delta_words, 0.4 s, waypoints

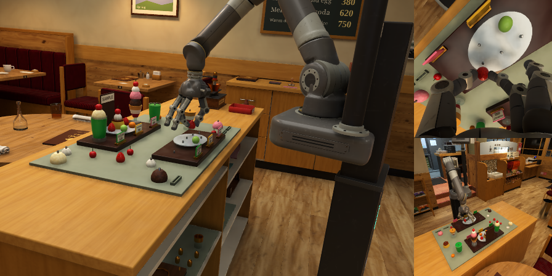R -36 347 1371, 0 100 -1, -84 -1 -54, 18, tips 0 -22 175, 30 95 176, 0 19 177, -30 95 177. Base. Camera 444, 2 29 96, 100 -7 0

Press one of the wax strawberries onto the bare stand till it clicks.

R right 3 down 2 near 4 tipaway 1 close 15t500522490i500500499m500466483r500501499 B500500500
